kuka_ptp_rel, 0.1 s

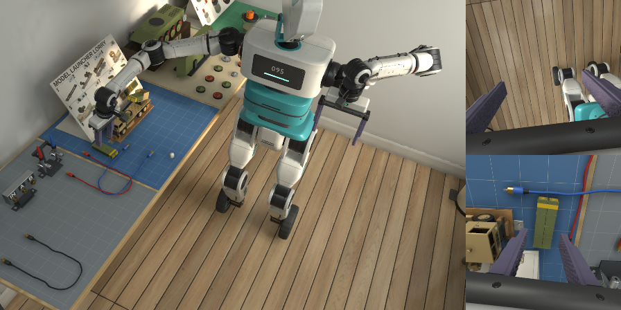R joints 64 63 -65 64 -112 88 -84, 485 -583 860, -3 -19 -98, 99 -12 -1, 53. L joints -12 130 40 111 135 -95 42, 339 281 1184, 0 0 -100, 0 -100 0, 128. Torso joints 377. Base. Camera 1469 315 2191, -64 -22 -74, -41 91 9

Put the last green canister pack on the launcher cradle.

R: PTP_REL {A1 -0.15, A2 -0.14, A3 -0.03, A4 -0.25, A5 0.08, A6 -0.43, A7 -0.34}
